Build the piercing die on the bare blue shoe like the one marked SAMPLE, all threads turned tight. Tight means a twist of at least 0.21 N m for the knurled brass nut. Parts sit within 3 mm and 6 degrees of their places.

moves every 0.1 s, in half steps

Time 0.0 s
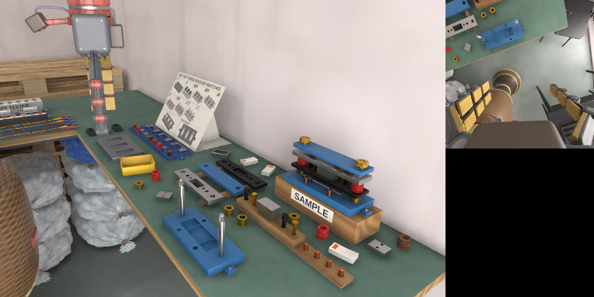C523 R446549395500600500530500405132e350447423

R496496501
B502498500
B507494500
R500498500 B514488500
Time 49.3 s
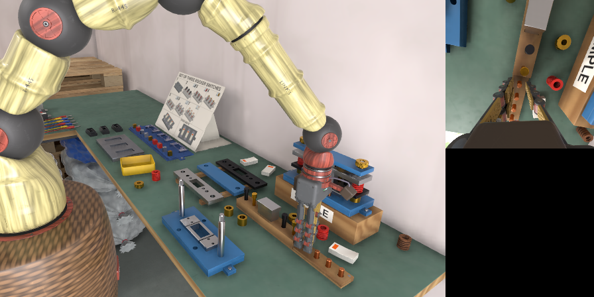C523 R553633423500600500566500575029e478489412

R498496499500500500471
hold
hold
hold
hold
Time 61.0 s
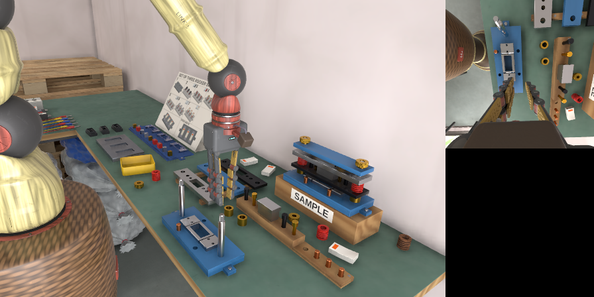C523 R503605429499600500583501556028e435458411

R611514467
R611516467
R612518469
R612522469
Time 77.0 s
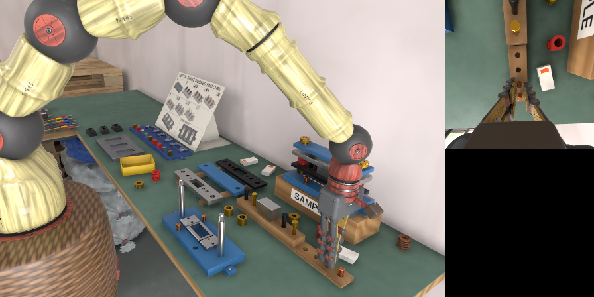C523 R563633408500600500583500556011e483494404

hold
hold
hold
hold
hold
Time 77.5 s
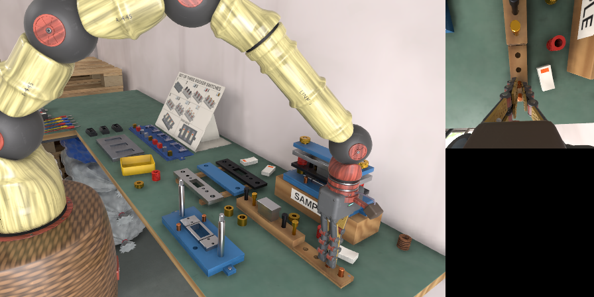C523 R563633408500600500583500556009e483494404

R496476501
R494452502
R480420504
R462404505
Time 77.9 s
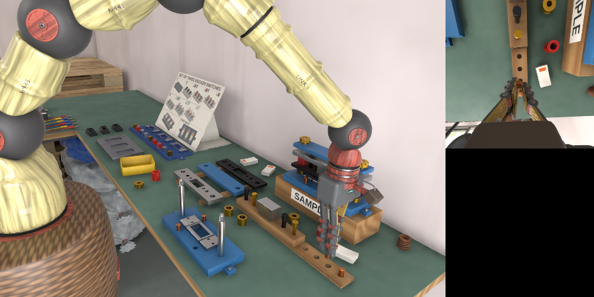C523 R561623408500600500583500556009e479489404

R438402508
R418414511
R402430514
R394442516
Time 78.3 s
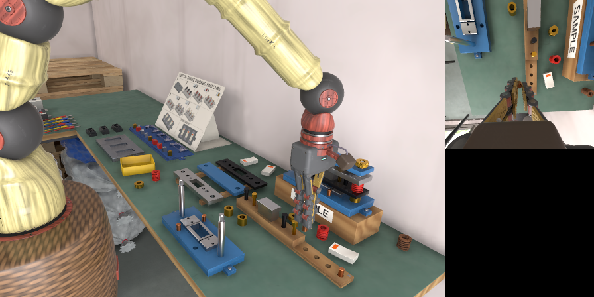C523 R544607411501600500583499556009e463473405

R390452515
R386460517
R384466515
R384468515
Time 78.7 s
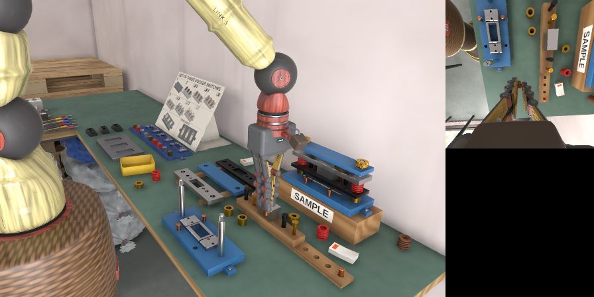C523 R522599414501600500583499556009e444461405

R382470516
R382472516
R382480516
R386496515
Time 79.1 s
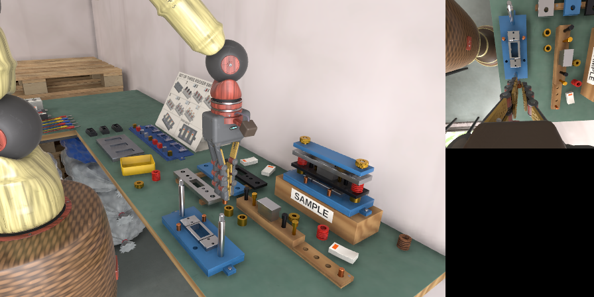C523 R498594417501600500583499556009e424454405

R400528513
R417560510
R448590507
R474606503
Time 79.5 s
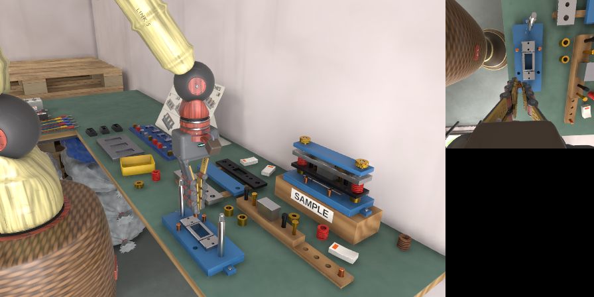C523 R484608419500600500583500556009e420454406

R489604499e587540518
R497588497e578538517
R497562497e560530512
R497540497
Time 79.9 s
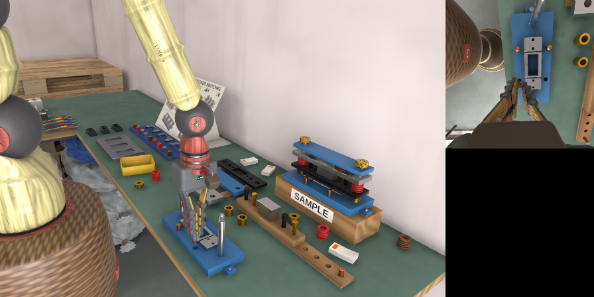C523 R483625419499600500583501556009e435462409

R498518499
hold
hold
hold
hold
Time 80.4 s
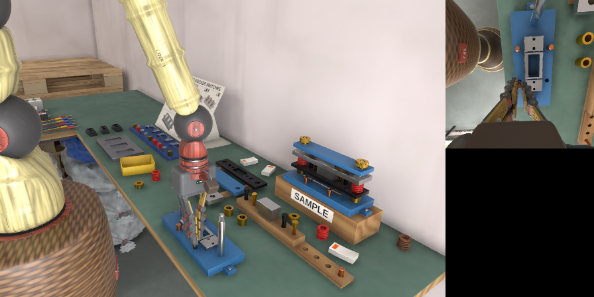C523 R483627419500600500583500556009e438463409

hold
R499498496
hold
R499498496
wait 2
